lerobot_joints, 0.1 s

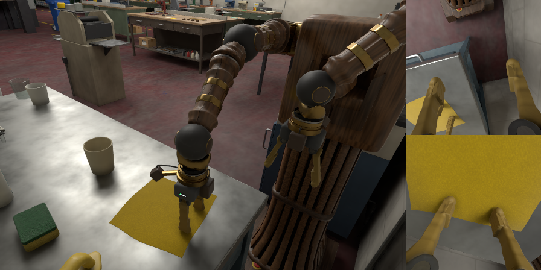R joints 100 -2 14 45 -17 -56 -88, 619 -167 868, 0 0 -100, -98 -20 0, 58. L joints 130 -10 37 94 -34 -43 58, 430 -12 965, 0 0 -100, 0 100 0, 100. Torso joints 431. Camera 934 76 1335, -70 -49 -52, -60 80 4
{"right_j1.pos": 99.9, "right_j2.pos": -1.7, "right_j3.pos": 14.4, "right_j4.pos": 44.5, "right_j5.pos": -16.7, "right_j6.pos": -55.9, "right_j7.pos": -87.8, "right_grip.pos": 58, "left_j1.pos": 129.6, "left_j2.pos": -10.0, "left_j3.pos": 36.9, "left_j4.pos": 94.4, "left_j5.pos": -34.2, "left_j6.pos": -42.9, "left_j7.pos": 58.2, "left_grip.pos": 100, "t1.pos": 431.2}

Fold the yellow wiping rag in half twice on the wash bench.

{"right_j1.pos": 100.4, "right_j2.pos": -1.7, "right_j3.pos": 14.4, "right_j4.pos": 45.3, "right_j5.pos": -16.6, "right_j6.pos": -56.0, "right_j7.pos": -87.8, "right_grip.pos": 58, "left_j1.pos": 129.7, "left_j2.pos": -9.9, "left_j3.pos": 36.8, "left_j4.pos": 94.7, "left_j5.pos": -34.2, "left_j6.pos": -42.7, "left_j7.pos": 58.2, "left_grip.pos": 100, "t1.pos": 431.1}
